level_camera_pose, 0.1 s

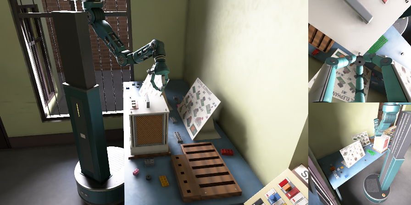R 36 475 1144, 0 100 0, -29 0 96, 21, tips 0 -18 152, 17 10 151, -17 10 152. Base. Camera 1565, 0 44 90, 100 1 0
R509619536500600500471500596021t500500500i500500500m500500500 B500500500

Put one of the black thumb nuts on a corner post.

R509619536500600500471500596007t500511495i487488492m512489493
